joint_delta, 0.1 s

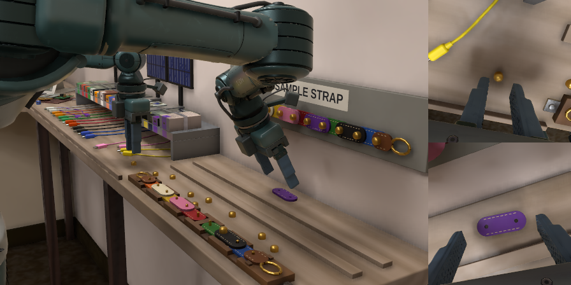R joints 82 6 -105 77 -124 69 -93, 558 14 40, 46 -4 -88, -9 -100 0, 84. L joints 36 70 -48 111 71 -86 36, 384 361 38, -1 1 -100, 1 -100 -1, 26. Torso joints 458. Base. Camera -30 -771 359, 47 84 -25, 87 -49 0

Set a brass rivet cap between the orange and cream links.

R487493494473495483490500 L489494493488489513498500 B500500500
